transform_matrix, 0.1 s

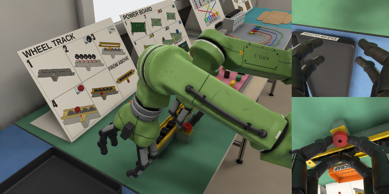R 511 -48 66, 21 -15 -97, 58 82 0, 21, tips 18 -18 146, 18 18 146, -18 6 142, -18 -6 142. L 604 184 106, 36 -1 -93, -90 23 -36, 60, tips 18 38 147, 18 -38 147, -18 -38 147, -18 38 147. Base. Camera 407 569 528, 29 -80 -52, -94 -34 0
right matrix: -0.789 0.578 0.208 0.511 0.557 0.816 -0.152 -0.048 -0.258 -0.005 -0.966 0.066; gripper: 0.021; thumb: 0.018 -0.018 0.146; index: 0.018 0.018 0.146; middle: -0.018 0.006 0.142; ring: -0.018 -0.006 0.142
left matrix: -0.219 -0.905 0.365 0.604 -0.973 0.231 -0.013 0.184 -0.072 -0.358 -0.931 0.106; gripper: 0.060; thumb: 0.018 0.038 0.147; index: 0.018 -0.038 0.147; middle: -0.018 -0.038 0.147; ring: -0.018 0.038 0.147
base: 0.000 0.000 0.000

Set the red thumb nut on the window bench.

right matrix: -0.957 0.127 0.261 0.514 0.123 0.992 -0.033 -0.041 -0.263 0.001 -0.965 0.067; gripper: 0.006; thumb: 0.018 -0.006 0.142; index: 0.018 0.001 0.139; middle: -0.018 0.002 0.140; ring: -0.018 -0.001 0.140
left matrix: -0.219 -0.905 0.365 0.604 -0.973 0.231 -0.013 0.184 -0.072 -0.357 -0.931 0.107; thumb: 0.018 0.038 0.146
